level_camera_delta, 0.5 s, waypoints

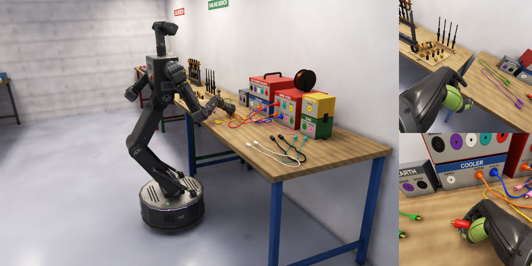R 211 641 2183, 7 74 67, 99 1 -12, 6, tips 15 32 124, 15 63 125, 7 44 64, -9 41 57, -21 40 52. L -281 488 2492, 72 58 -38, -47 0 -88, 19, tips 14 -23 124, 15 -71 125, 6 -43 74, -10 -40 66, -21 -39 59. Base. Camera 1457, -2 34 94, 100 5 0

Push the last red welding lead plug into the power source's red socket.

R500485500500500500494t505538481i508463480m500502498r499501499l500502498 L500500500500500500499t500500500i500500500m500500500l500500500 B500500500
